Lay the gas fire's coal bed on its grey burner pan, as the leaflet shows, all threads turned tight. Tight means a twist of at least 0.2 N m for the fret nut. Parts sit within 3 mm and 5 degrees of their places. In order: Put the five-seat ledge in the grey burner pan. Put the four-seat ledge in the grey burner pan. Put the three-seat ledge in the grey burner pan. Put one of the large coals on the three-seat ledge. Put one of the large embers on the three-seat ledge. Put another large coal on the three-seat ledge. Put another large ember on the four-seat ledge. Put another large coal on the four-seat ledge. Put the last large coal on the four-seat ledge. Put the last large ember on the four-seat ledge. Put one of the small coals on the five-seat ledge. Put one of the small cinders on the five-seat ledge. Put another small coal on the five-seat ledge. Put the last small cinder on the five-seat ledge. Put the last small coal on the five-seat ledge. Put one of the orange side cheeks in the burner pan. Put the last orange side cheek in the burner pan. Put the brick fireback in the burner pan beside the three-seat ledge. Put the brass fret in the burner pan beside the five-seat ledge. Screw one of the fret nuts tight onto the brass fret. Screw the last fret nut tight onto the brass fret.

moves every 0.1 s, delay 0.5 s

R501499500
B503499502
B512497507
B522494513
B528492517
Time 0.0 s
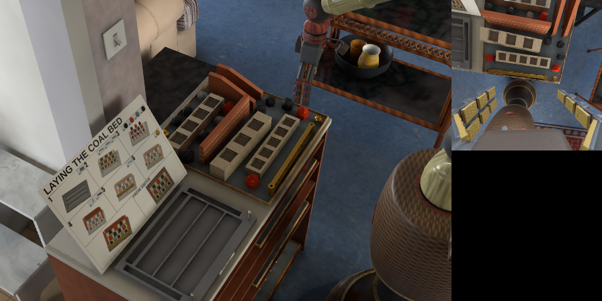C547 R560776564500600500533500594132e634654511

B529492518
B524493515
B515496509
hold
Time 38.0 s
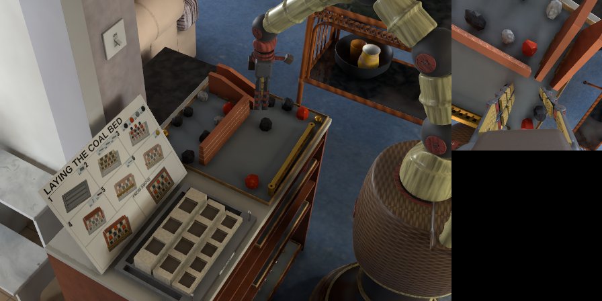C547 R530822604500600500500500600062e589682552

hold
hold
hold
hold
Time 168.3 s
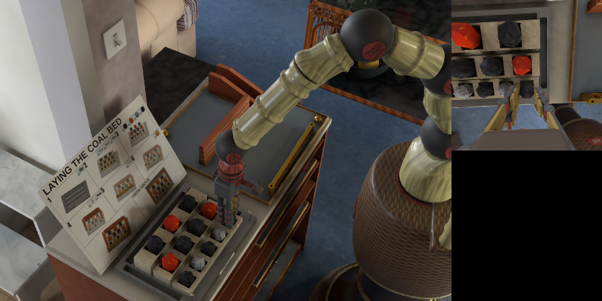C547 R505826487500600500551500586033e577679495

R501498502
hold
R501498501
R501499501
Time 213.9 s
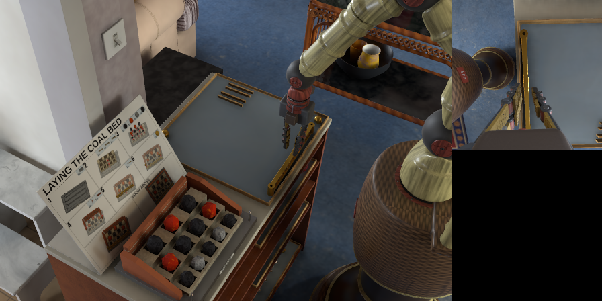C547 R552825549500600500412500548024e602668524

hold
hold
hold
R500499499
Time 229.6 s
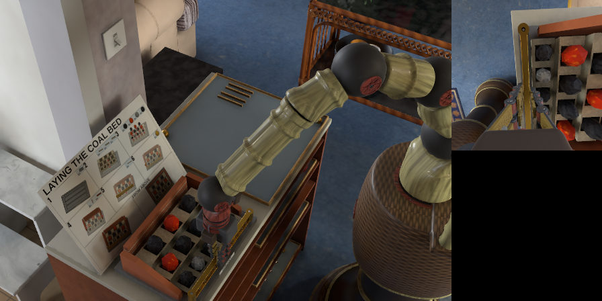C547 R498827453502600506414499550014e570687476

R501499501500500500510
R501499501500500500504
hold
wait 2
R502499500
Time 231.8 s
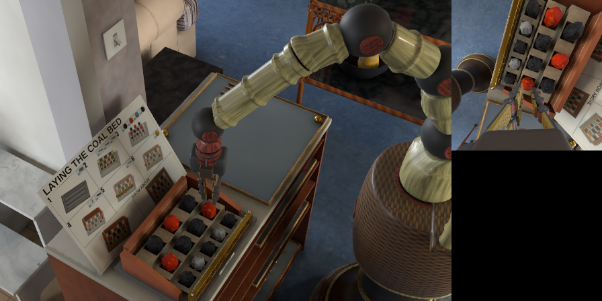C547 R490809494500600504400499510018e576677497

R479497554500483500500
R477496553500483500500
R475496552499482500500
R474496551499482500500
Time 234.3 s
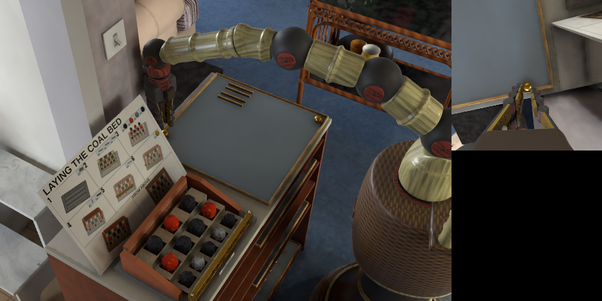C547 R452826578500600500435500424018e546723542

R501502500
R501506500
R501511499
R501515499500500501500
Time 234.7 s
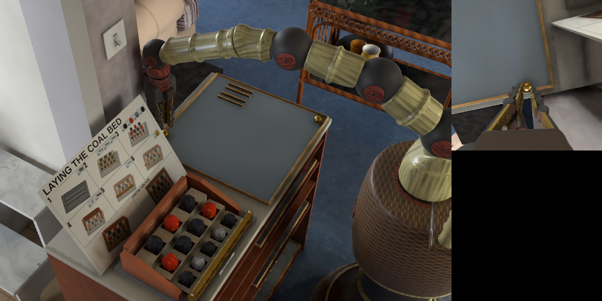C547 R451826578500600500435500424018e546723542

R501517499
R502515499
R502508499
hold
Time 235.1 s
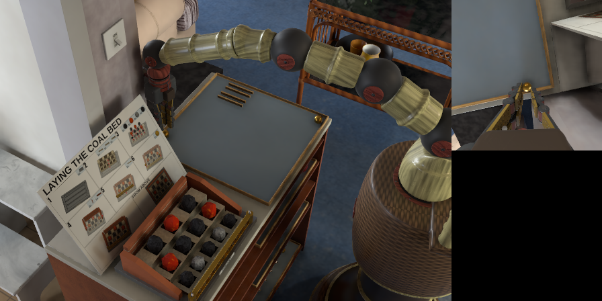C547 R451828578500600500435500424021e545725542

R501500500
hold
R501500500500500500462
hold
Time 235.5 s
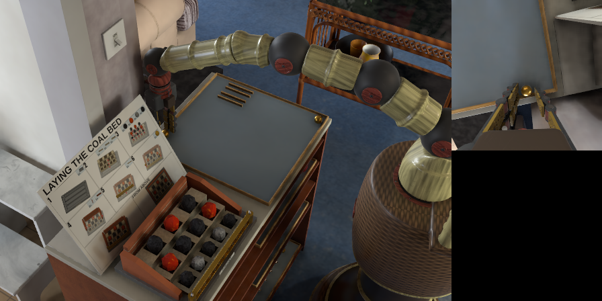C547 R451835577500600499435499424038e544728542

hold
hold
hold
hold
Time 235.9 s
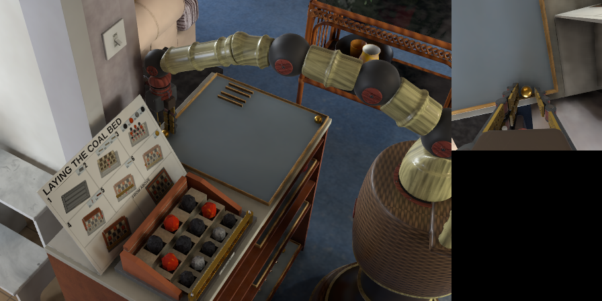C547 R451835577499600500435500424038e544728542

hold
hold
hold
hold
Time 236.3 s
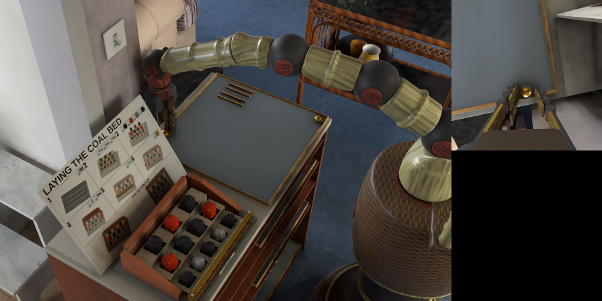C547 R451835577500600500435500424034e544729542

hold
hold
R502484499
R503468498
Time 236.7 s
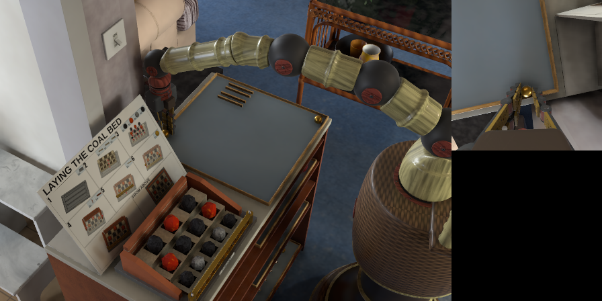C547 R451835578500600500435500424024e544729542

R506451494
R513448486
R522456474
R529469464
R534483457500500499500
R535489454
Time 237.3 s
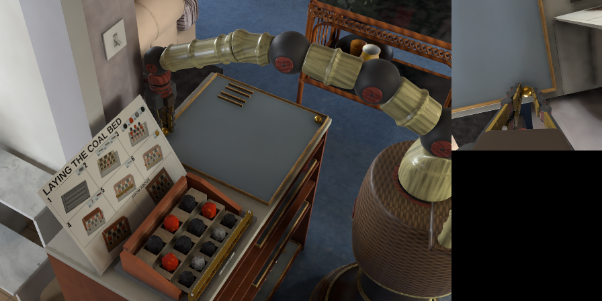C547 R451830577499600500435499424024e545725542

R536493454
R537494455499501499500
R536494456
R535495454
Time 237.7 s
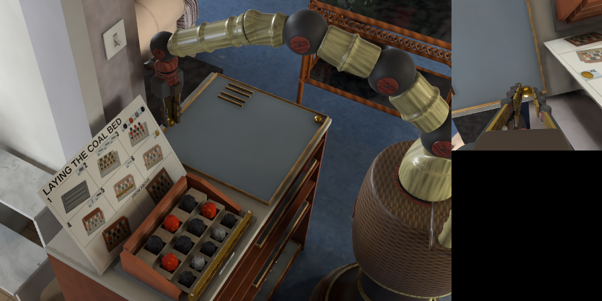C547 R459814568498600500435499424024e553705536

R532494453
R530494451
R525494449
R521494448
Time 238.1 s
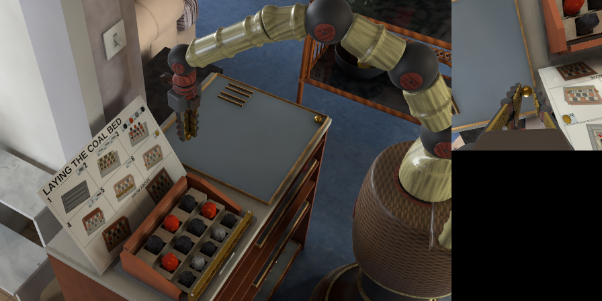C547 R474811550499600500434499425024e564689525

R517494446499501500500
R513494445
R509494444
R505494444
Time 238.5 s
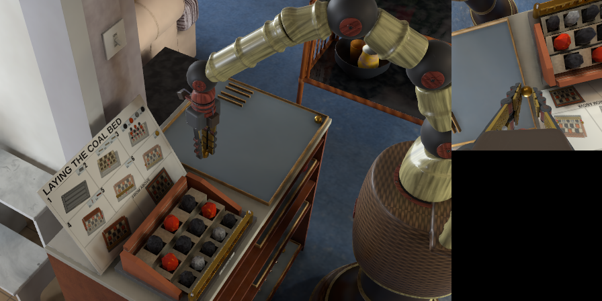C547 R487809530499600500434499425024e573679516

R500494444
R497494444
R493494445500501500500
R491494445
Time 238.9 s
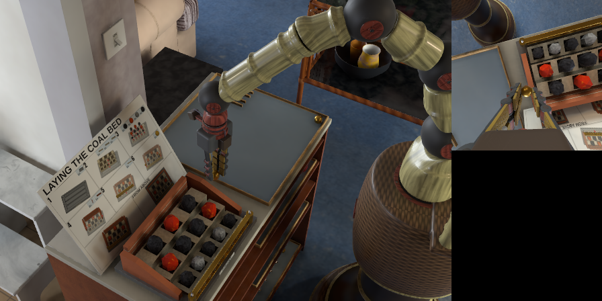C547 R494808508499600500433499426024e579674505

R488494445
R488494446
R486494446
R486494446
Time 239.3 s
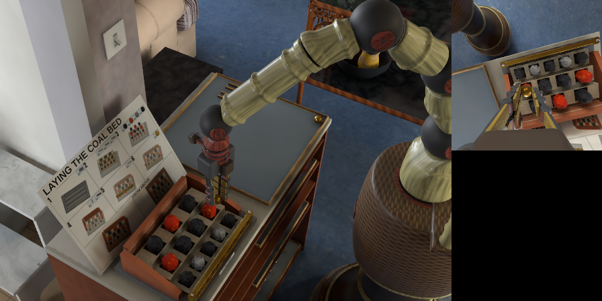C547 R495806485499600500433500426024e580674495

R487497446
R487501446
R488511449499501500500
R489521456
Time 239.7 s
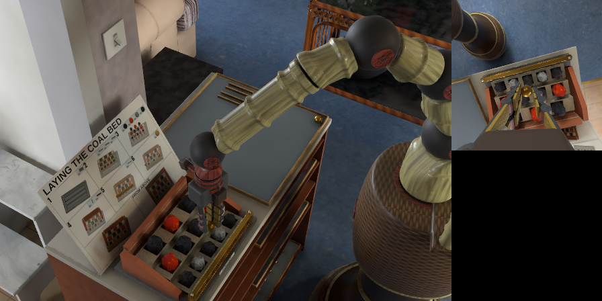C547 R491804462500600501432500426024e577677485

R493529472
R498529488
R501519498
hold
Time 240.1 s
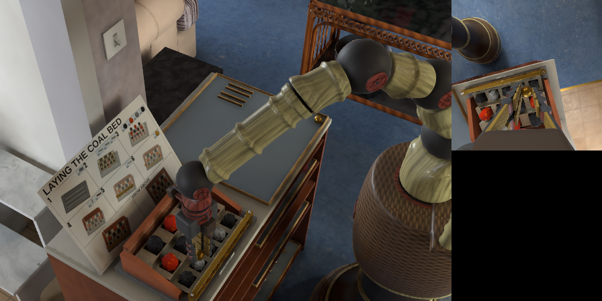C547 R485804439500600501432500426024e571684474

hold
hold
hold
hold
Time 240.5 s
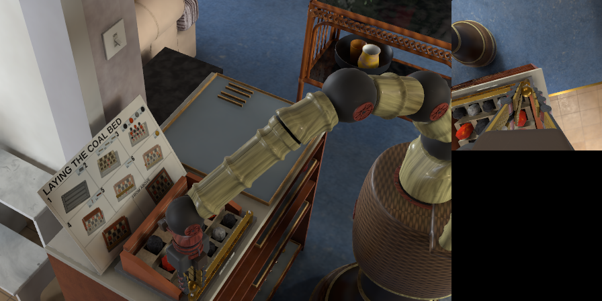C547 R482815425500600501432501427024e565694466

R501498502
hold
hold
hold
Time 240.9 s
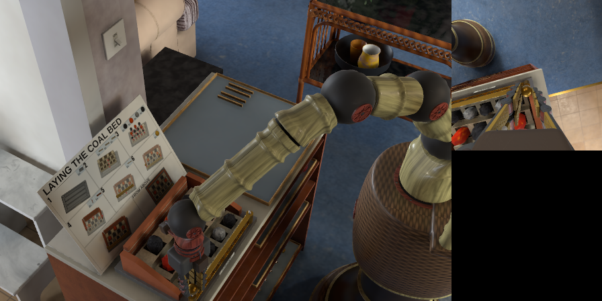C547 R482817425500600500432500427024e565694466

R502502501500500501500
R502506501
R502508501
R501506500
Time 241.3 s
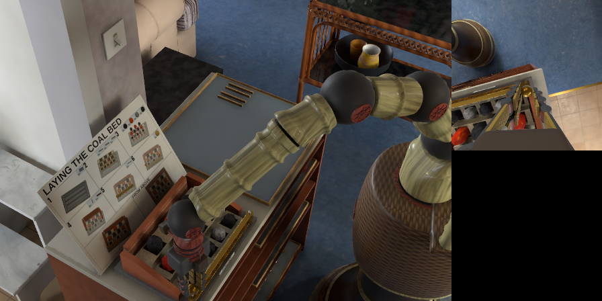C547 R482817426500600500432500427024e565694466

R501506500
R502506501
hold
hold
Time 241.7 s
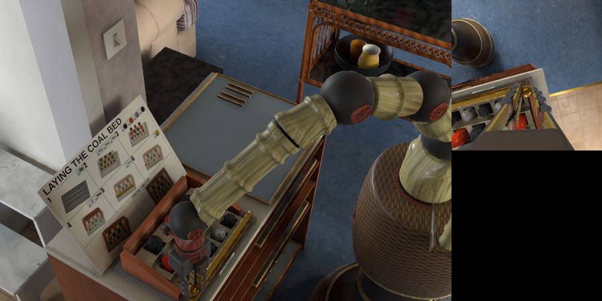C547 R482819426499600500432499427024e565695466

R502500500
hold
hold
R502500500499522500500
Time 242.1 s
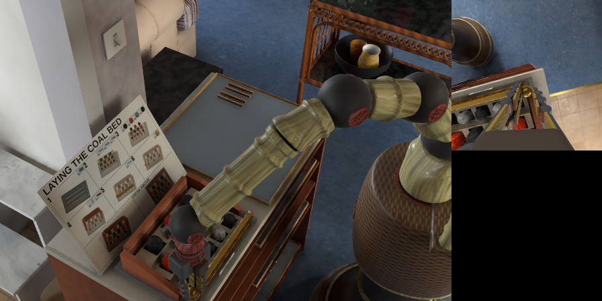C547 R482822426499600500432499427024e564696465

R502500500499544500500
R502500500499556500500
R502500500499558500500
R502500500499558500500
R502500500499558500500
R502500500499558500500
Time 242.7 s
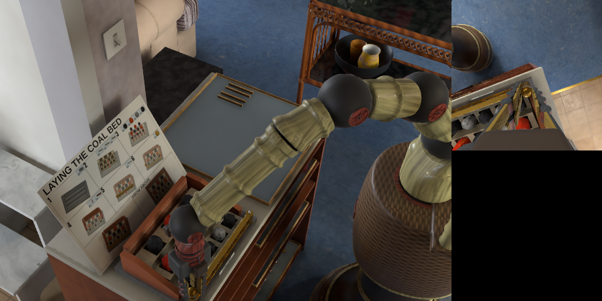C547 R482822426499600500419499441024e564697465

R501500500499558500500
R501500500499557500500
R501500500499557500500
R501500500499558501500
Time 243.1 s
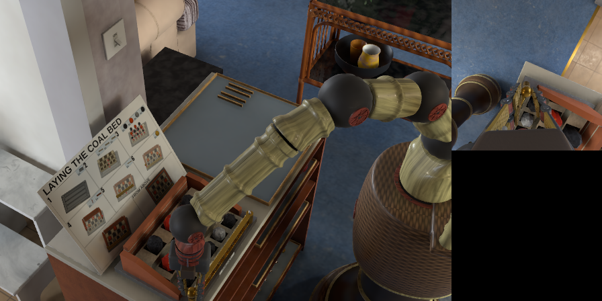C547 R482822426499600500402499518024e564697465

R501500500499558501500
R501500500499558501500
R500500500499558500500
R500500500498558501500
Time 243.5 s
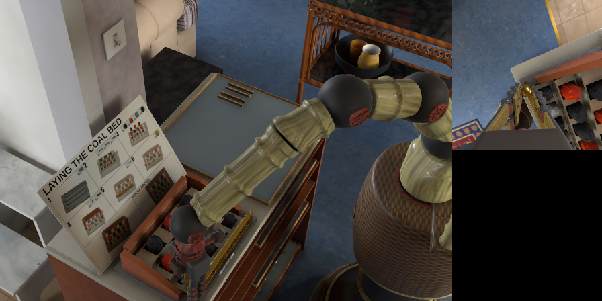C547 R482822426499600500444499583024e563697465

R500500500498558501500
R500499500499558501500
R500499501499558501500
R501499501499558501500
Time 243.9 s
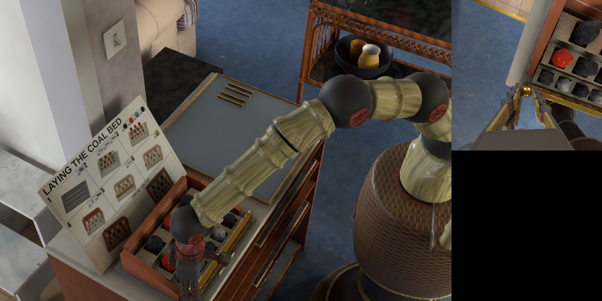C547 R482822426499600501522499598024e564697465

R501499501499558501500
R501499501500558501500
R501499501500558501500
R501499501500557501500
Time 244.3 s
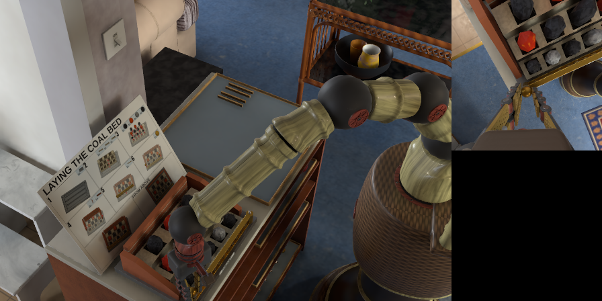C547 R482822426500600500586500551024e563697465

R501499501500554501500
R501499501500535501500
R501499501500515501500
hold
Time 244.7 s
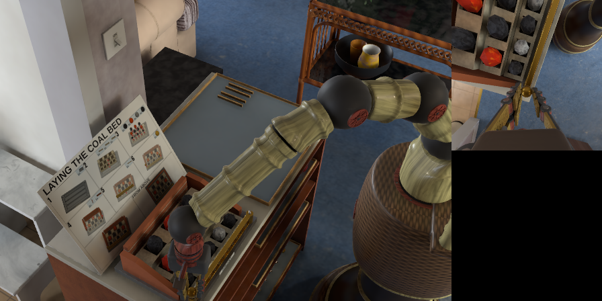C547 R482822425500600500596500473024e563697465

hold
R502499501500500501510
R502499501500500501509
hold
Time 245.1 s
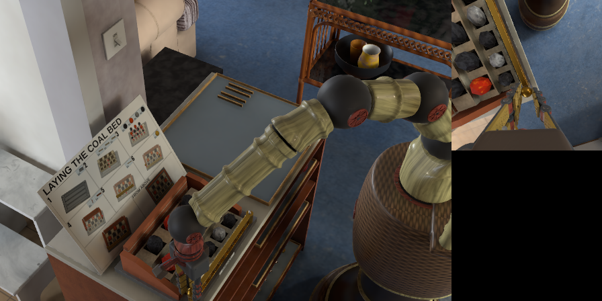C547 R482822425500600499564500423024e563697465

hold
R501498501
hold
R501498501500497500500
R501498501501478500500
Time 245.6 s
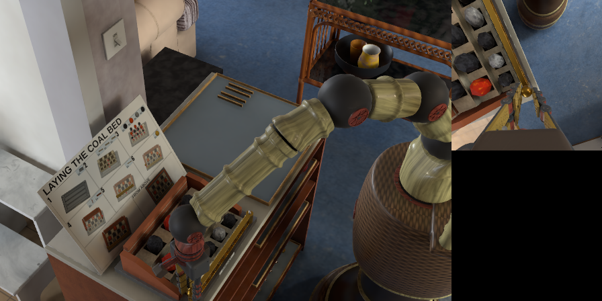C547 R482822425499600499563500422024e564697465

R501498501501457500500
R501498500500445500500
R502498500500442500500
R502498501500442500500
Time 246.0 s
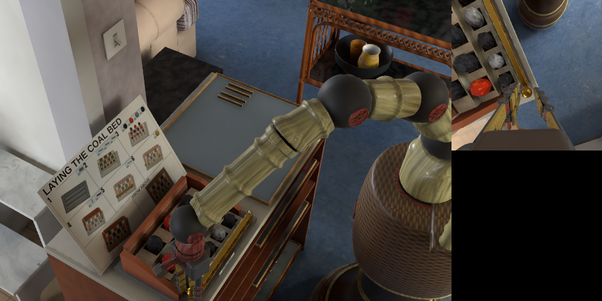C547 R482823426499600499563500422033e564697465

R501497501501443500500
R501498501501443500500
R501498500500442500500
R502498501500442500500
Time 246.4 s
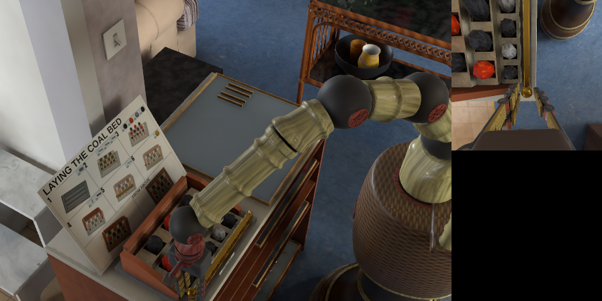C547 R482823426499600500592501462033e563697465

R501497501500443500500
R501498501501443500500
R501499501501443500500
R502499501501443500500
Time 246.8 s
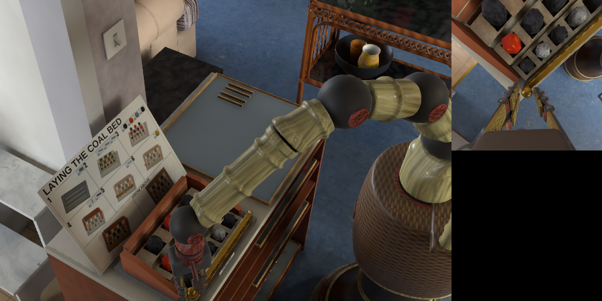C547 R482822426499600500591501541033e564697465

R502498501500442500500
R501497501500442500500
R501498501500443500500
R501498500501443500500
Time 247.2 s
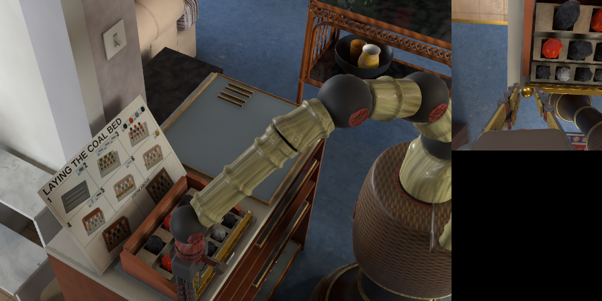C547 R482822426499600500532501595033e564697465

R501498500501443500500
R501498500501442500500
R502498501500442500500
R502498501500443500500
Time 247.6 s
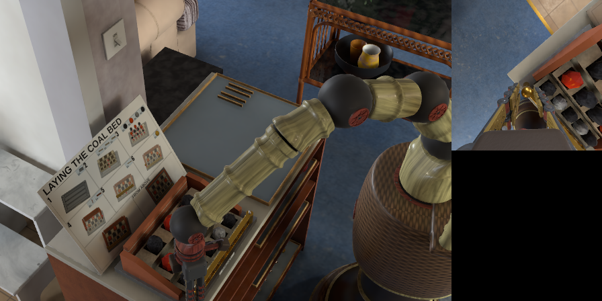C547 R482822426499600500444500583033e564697465

R501498501500443500500
R501498501501443500500
R501498500501442500500
R502498500500442500500
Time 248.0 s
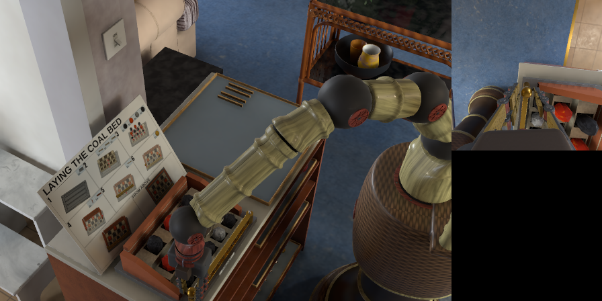C547 R482823426499600500404499527033e564697465

R502498501500443500500
R501497501500443500500
R501497501500446500500
R501498501500465500500
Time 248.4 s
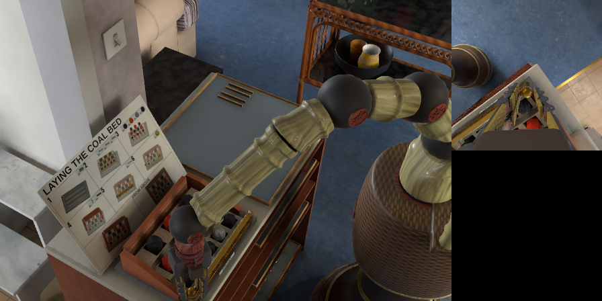C547 R482823426499600500414499448033e563697465

R502499501500486500500
hold
hold
hold
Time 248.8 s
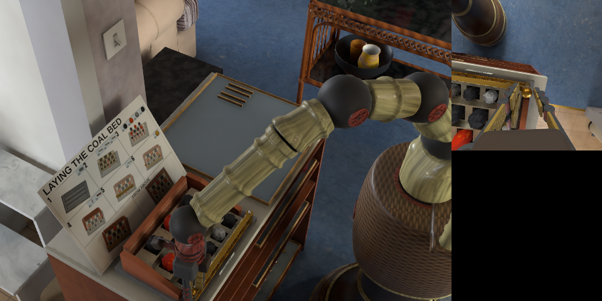C547 R482823426499600500479500402033e563697465

hold
R501497500
hold
hold
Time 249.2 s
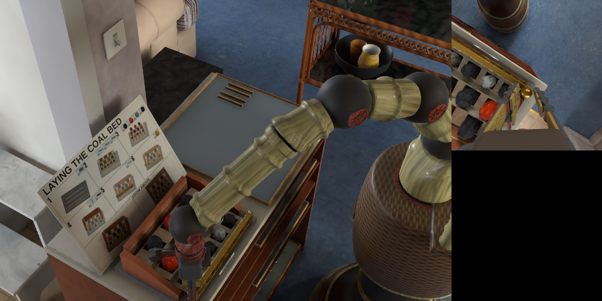C547 R482823426499600500511500401033e563697465

R502498501
hold
hold
R501498501500500500467
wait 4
